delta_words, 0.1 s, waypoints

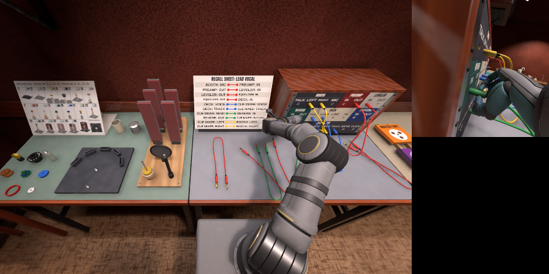R 451 576 617, 41 69 60, 89 -45 -10, 4, tips 11 26 89, 16 49 91, 5 38 53. Base. Head 0 49. Camera 709, 0 75 66, 100 0 0

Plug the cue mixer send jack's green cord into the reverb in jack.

R right 0 open 12t501493501i498510500m500498506 B500500500 E501500
